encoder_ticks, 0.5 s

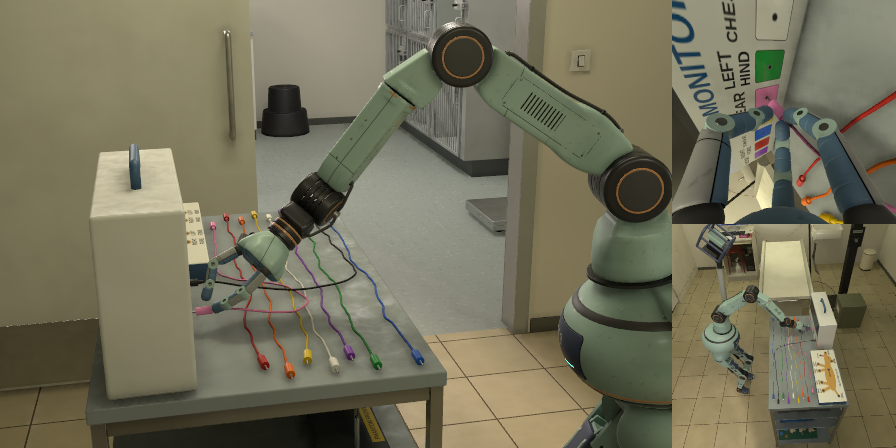R joints -1 40 95 110 26 77, 685 111 49, 67 42 -61, -72 15 -68, 11, tips 0 -23 147, 9 2 149, -7 2 148. Torso joints 272. Base. Camera 446 1472 621, 3 -95 -30, -100 -2 -1
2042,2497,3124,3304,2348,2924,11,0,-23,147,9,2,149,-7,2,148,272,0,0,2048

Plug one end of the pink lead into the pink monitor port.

2038,2515,3081,3260,2338,2977,0,0,-23,147,-2,0,143,5,0,142,272,0,0,2048
